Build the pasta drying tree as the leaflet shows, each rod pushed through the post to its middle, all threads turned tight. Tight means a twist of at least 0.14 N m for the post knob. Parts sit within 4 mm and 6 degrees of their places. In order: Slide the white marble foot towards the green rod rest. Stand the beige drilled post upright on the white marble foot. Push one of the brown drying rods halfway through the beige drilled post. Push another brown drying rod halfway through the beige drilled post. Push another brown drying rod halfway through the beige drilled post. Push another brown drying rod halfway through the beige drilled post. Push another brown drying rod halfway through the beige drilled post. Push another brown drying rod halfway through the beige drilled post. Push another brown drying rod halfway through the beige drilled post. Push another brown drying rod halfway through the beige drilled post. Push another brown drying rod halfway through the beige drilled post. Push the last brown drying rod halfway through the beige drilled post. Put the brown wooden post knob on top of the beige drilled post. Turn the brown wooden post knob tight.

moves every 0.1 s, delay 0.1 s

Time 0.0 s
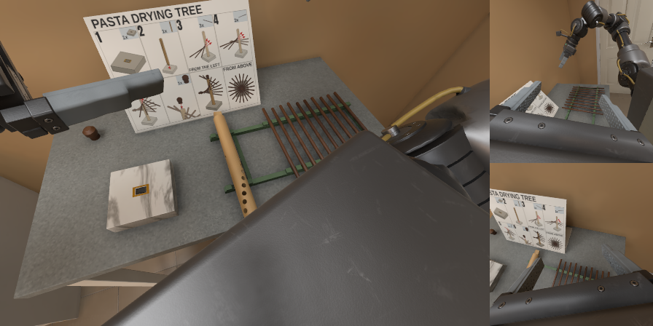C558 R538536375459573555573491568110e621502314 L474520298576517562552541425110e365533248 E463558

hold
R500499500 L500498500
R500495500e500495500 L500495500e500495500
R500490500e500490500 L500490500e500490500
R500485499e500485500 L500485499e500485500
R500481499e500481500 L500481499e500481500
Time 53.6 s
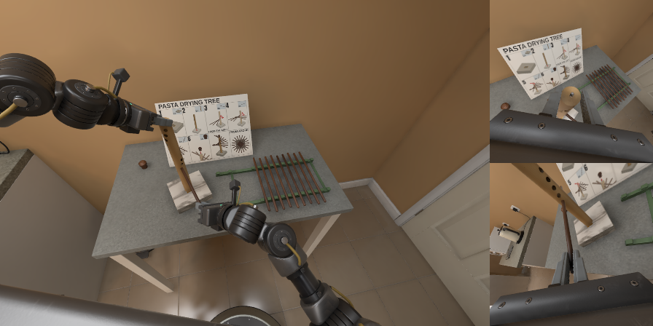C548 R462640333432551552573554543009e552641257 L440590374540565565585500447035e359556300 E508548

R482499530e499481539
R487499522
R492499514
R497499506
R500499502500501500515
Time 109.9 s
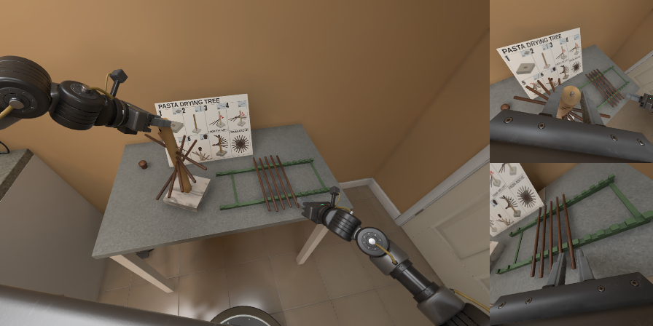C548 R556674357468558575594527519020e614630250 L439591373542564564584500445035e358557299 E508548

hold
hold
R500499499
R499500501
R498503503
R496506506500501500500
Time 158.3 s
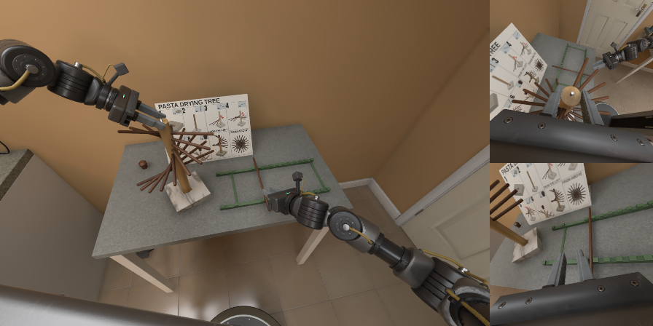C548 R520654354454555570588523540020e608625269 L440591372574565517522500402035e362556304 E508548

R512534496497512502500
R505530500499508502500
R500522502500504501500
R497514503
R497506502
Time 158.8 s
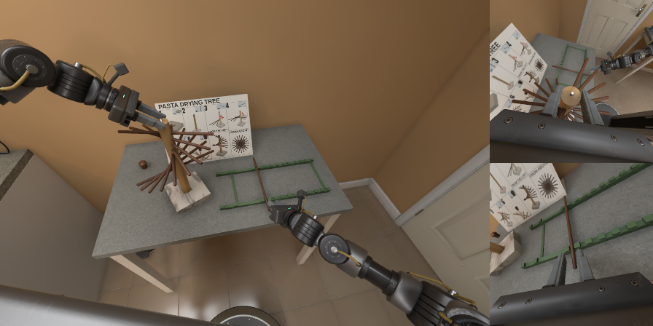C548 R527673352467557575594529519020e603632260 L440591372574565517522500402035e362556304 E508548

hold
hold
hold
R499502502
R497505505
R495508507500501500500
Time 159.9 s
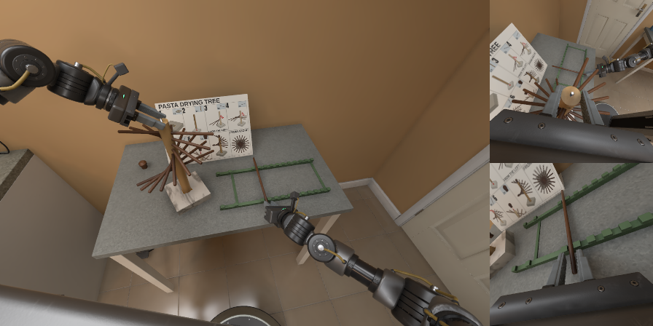C548 R523680356468557575594529518020e597634262 L440591372574565517522500402035e362556304 E508548

R499504499
hold
hold
R500499500500500500479
hold
hold
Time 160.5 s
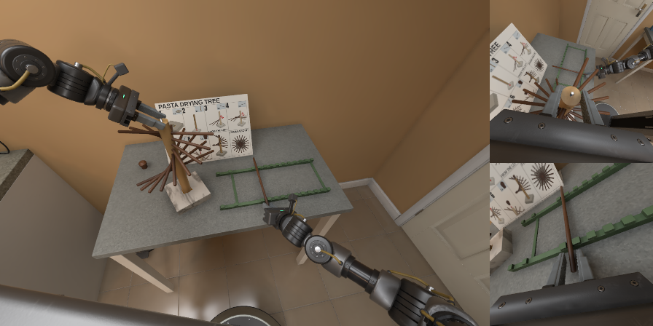C548 R522683356468557575594529518020e596634262 L440591372574565517522500402035e362556304 E508548

hold
hold
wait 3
R501496499
R501490499
R500482501500498500500
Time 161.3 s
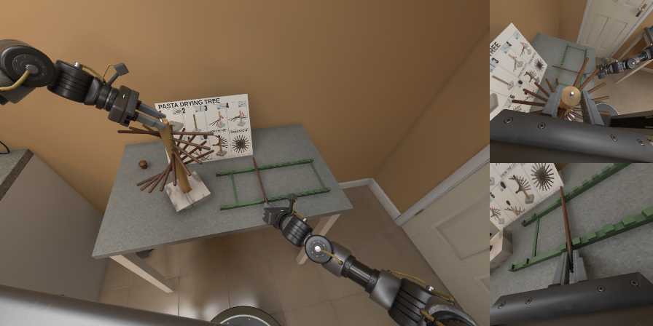C548 R522682356468557575594529518008e596634262 L440591372574565517522500402035e362556304 E508548

R500475504501496499500
R500470508504493498500
R499468510505489497500
R499467513507485496500
R499466516508483495500
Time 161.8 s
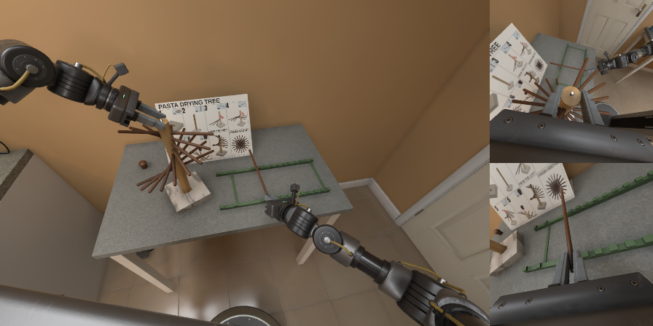C548 R522669359462555575593525528008e601630267 L440591372574565517522500402035e362556304 E508548

R500467517508482495500e515479522
R499467517508482496500
R499468516508482496500
R500467516508482495500
R500467516508482495500
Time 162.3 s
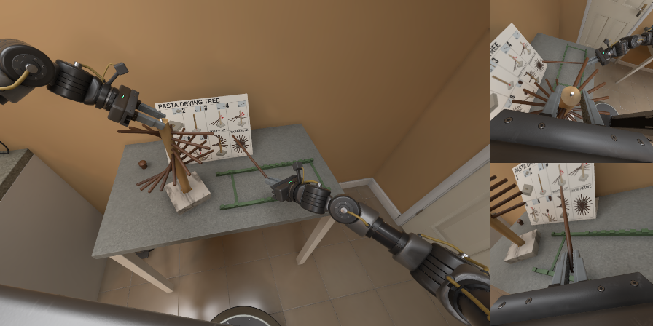C548 R522652367444548567581512558008e609618278 L440590372574565517522500402035e362556304 E508548

R500467516508482495500
R499468515508482495500
R500468515508482495500
R500468516508482495500
R500467516509482495500
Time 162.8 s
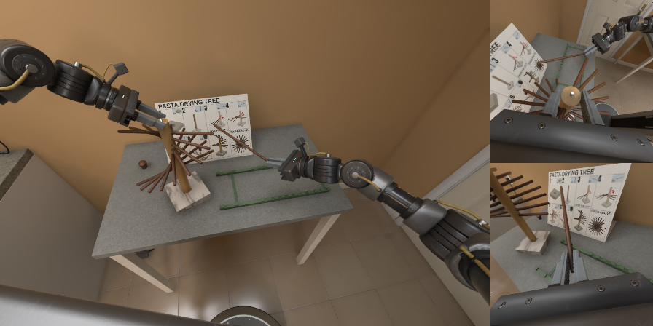C548 R521637375430546555561496579008e612603291 L440590372574565517522500402035e362556304 E508548

R500467515508482495500
R500468514508483495500
R500468515508483495500
R501469515508482495500
R501468515508482495500
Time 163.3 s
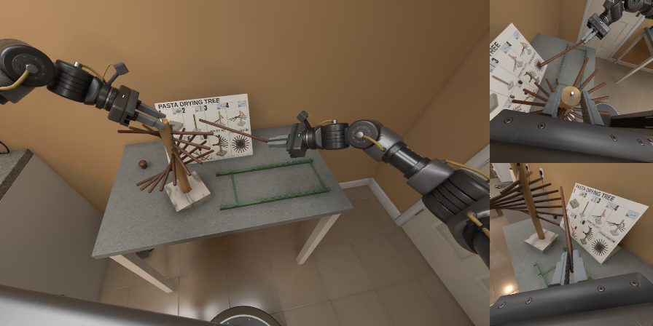C548 R521620383419545538531479593008e609585304 L440590372574565517522500402035e362556304 E508548

R501468515508482495500
R500469515508483495500
R500469515508483496500e461448522
R498471513508483496500e454451518
R496474511508485495500e451462514
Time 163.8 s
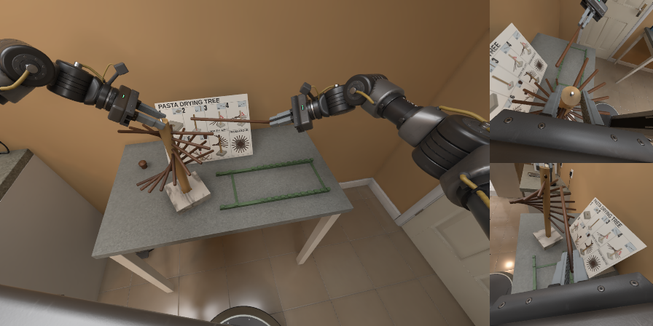C548 R521603391414549515495463593008e594560316 L440590372574565517522500402035e362556304 E508548

R488482506506489496500e461478508
R481490501504492498500e475490504
R477499496502496499500e492497500
R477503494e500501500
R483503494e502503500
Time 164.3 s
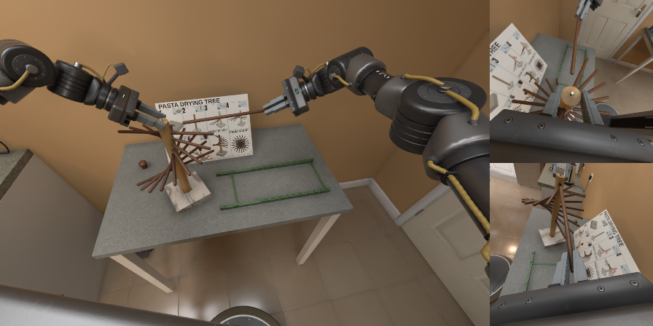C548 R515595394415553504476455586008e578549320 L440591372575564517522499402035e362556304 E508548

R489501496e501502500
R495499498e501500500
Re499500500
hold
hold
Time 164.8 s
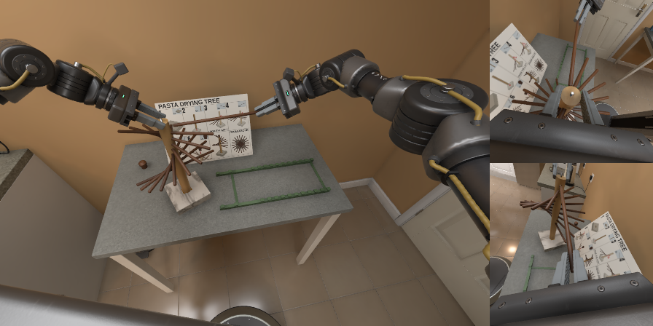C548 R509596393415553504476455586008e578550320 L440590372574565517522500402035e362556304 E508548

hold
R499500498
R496501497
R493501497
R492500497
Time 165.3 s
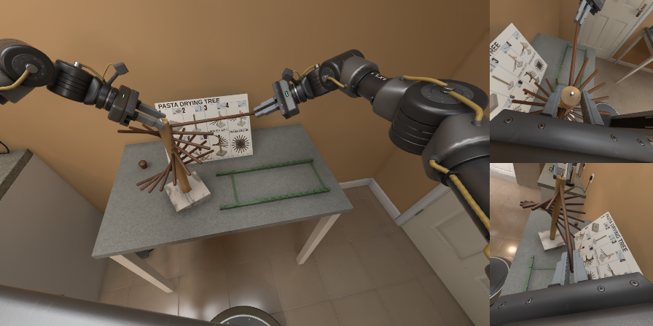C548 R508596392415553504476455586008e578550320 L440590372574565517522500402035e362556304 E508548

R493499497
R495499497
R497500498
R499500499
hold
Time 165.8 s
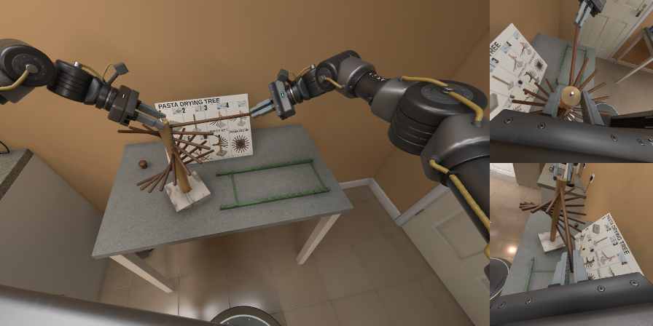C548 R505596391415553504476455586008e578550320 L440590372574565517522500402035e362556304 E508548

R501499499500499500500
hold
R500499499
hold
R499500499
R496500498
R491500496
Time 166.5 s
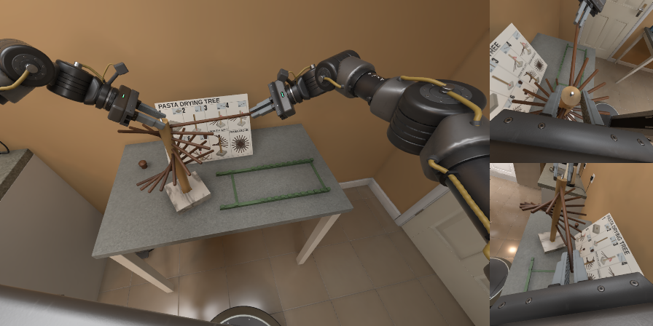C548 R505596391415553504476455586008e577550321 L440590372574565517522500402035e362556304 E508548

R486499495
R479499493
R473499491
R467499490
R463499489
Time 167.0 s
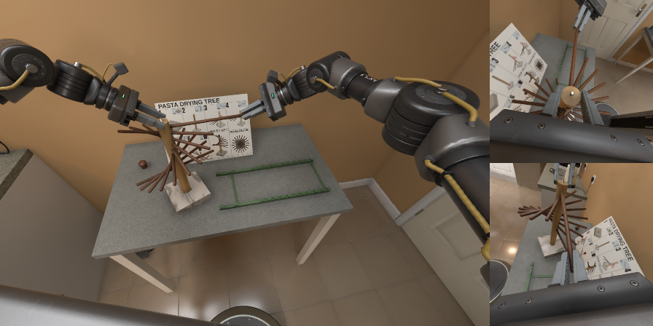C548 R496596388415553504476455586009e575551321 L440590372574565517522500402035e362556304 E508548

R459499488
R458499487
R461499488
R464499489
R471499491
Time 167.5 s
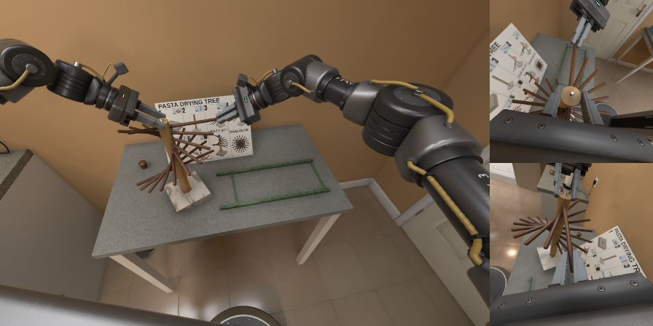C548 R476596383415553504476455586009e566552321 L440590372574565517522500402035e362556304 E508548

R480499493
R489499496
hold
R500500499500500500515
hold
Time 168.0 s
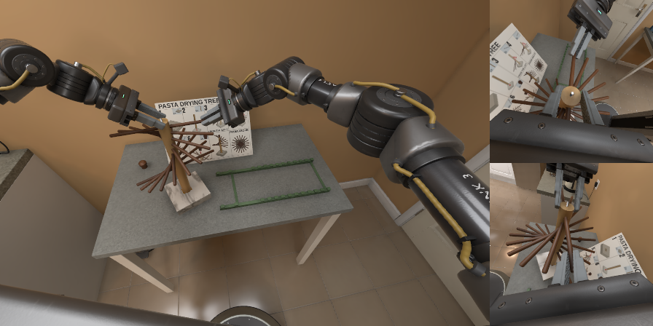C548 R466595380415553504476455586008e560552321 L440590372574565517522500402035e362556304 E508548

hold
hold
hold
hold
L500499500501500500525
hold
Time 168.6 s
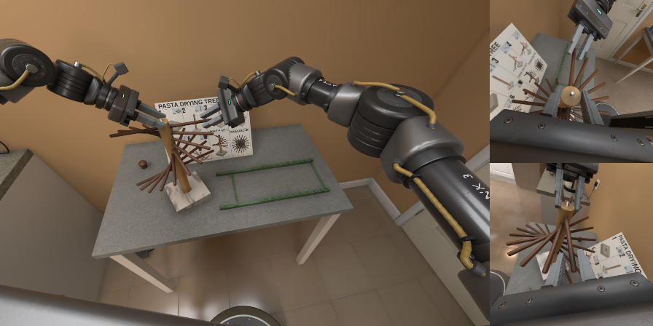C548 R466596380415553504476455586023e560552321 L440590372574565517522500402035e362556304 E508548

L500499499
hold
R502498500 L499498499
R506496500 L497496499
R514491499 L493489498
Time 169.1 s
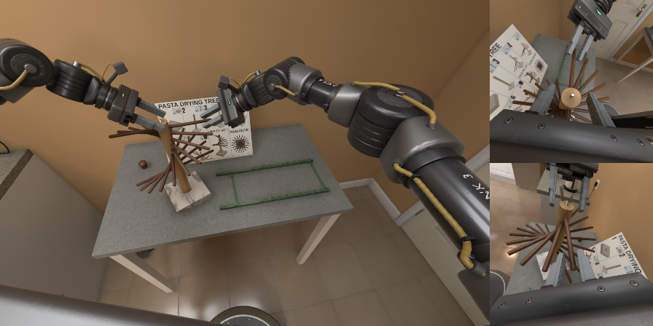C548 R466595380415553504476455586023e560552321 L440590372574565517522500402060e362556304 E508548

R524486498 L489482497
R534482498499503501503 L485475496500499500500
R541481496498506501500 L482471495500498500500
R544486494496509501508 L489470497500496500496
R547490493494513501500 L501471500500493500500
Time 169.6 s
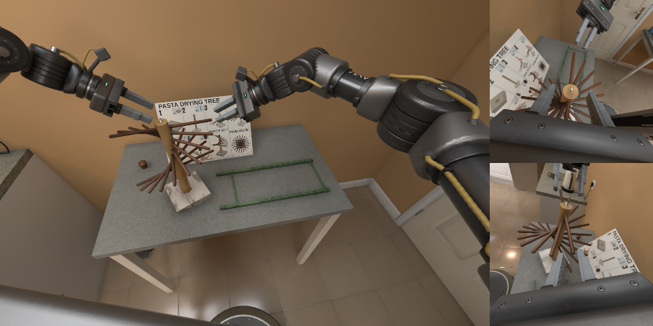C548 R477590380415553506479456587023e576549321 L434582371574564518523500403060e360552301 E508548

R547494493493516502506 L517476505500489500496
R548495493493518502500 L533480509500485500500
R548496493493518502505 L544482512500482500500e512493516
R548497492493518502500 L547482512500481500500
R548497492493518502505 L545484511500482500500
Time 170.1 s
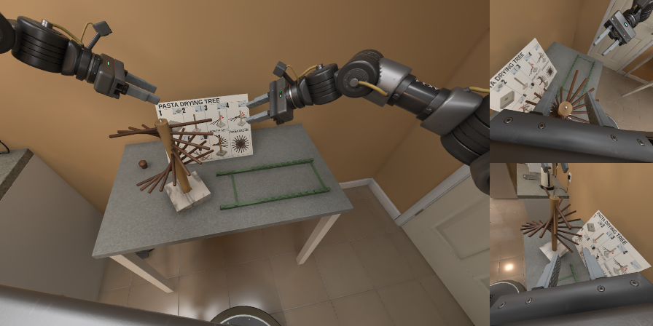C548 R504585376418552525507466594042e604553313 L443568374569564534544500410052e362548305 E508548

R547498492493518502500 L541486510500483500500
R547497493492519501500 L533488509500486499497
R547497492492518501500 L522491507500490500500
R547497492493518501500 L512495503500495500500
R547497491493519502500
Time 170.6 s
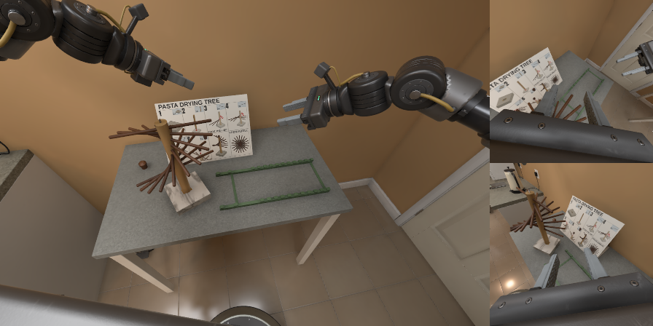C548 R528584372428554544539479590047e624554300 L462562379557565551566500425049e374543317 E508548

R547497491493519502503 L500500500
R547497492493518501500
R549497492493518501500 L500500500
R549498492493518501500e520489474
R547498491493518502500
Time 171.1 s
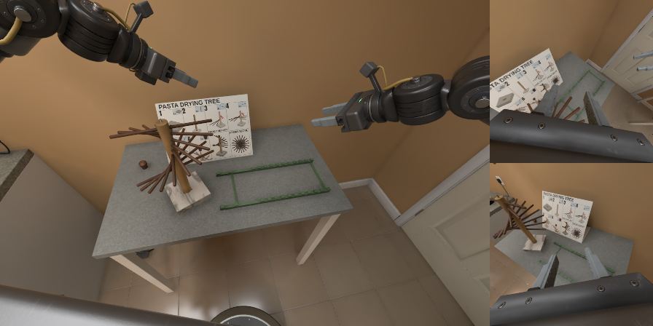C548 R554583368444559559567491573050e638552286 L463561379557564551567500426049e376542318 E508548

R542498492493516501500
R534498493494513501500
R524499495496509500500
R513500497498505500500
hold
